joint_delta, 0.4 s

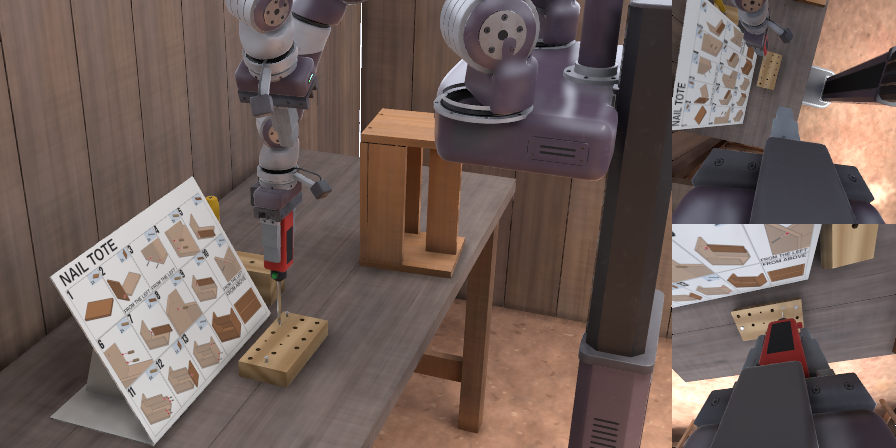R joints -32 77 7 77 0 18 32, 434 42 946, 1 0 -100, 0 -100 0, 46. L joints 31 11 22 122 35 42 -147, 318 246 1237, 4 -42 -90, -100 -7 -1, 0. Torso joints 975. Base. Camera -185 1350 1663, 33 -84 -42, -93 -36 0

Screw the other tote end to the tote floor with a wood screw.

R500497502504501499499490 L500499499500499501501500 B500500500
